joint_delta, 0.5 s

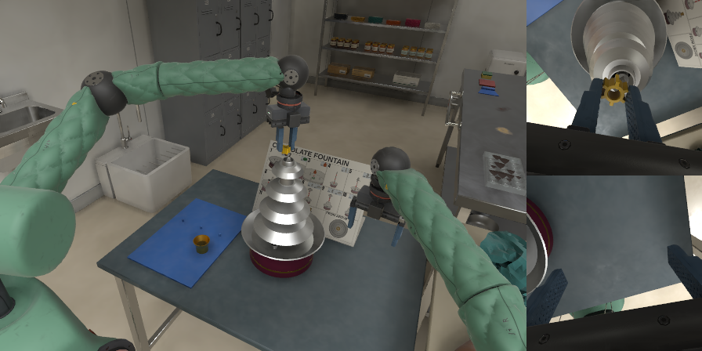R joints 111 67 -95 107 -79 100 -133, 709 -445 272, 0 0 -100, -12 -99 0, 110. L joints 119 10 -94 78 118 -97 -63, 762 -156 429, -1 1 -100, 74 -67 -1, 26. Torso joints 477. Base. Camera -51 -490 885, 76 37 -54, 46 -89 3

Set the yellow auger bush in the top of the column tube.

R501500500500500500500500 L492491497494491510501474 B500500500
